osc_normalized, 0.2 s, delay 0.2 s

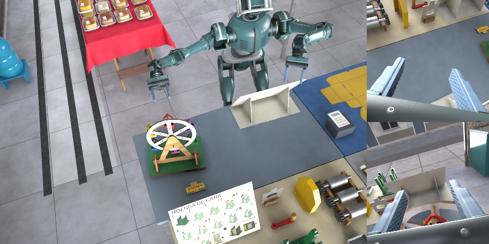R 597 -646 473, 99 3 -15, 3 -100 -1, 64. L 608 51 424, 65 -34 -68, -46 -89 0, 68. Base. Camera 1670 -616 1631, -61 3 -79, 17 98 -9

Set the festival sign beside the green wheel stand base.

[0.000, 0.000, 0.000, 0.000, 0.000, 0.000, -0.17, 0.000, 0.000, 0.000, 0.000, 0.000, 0.000, -0.23, -0.007, -0.173, 0.042]
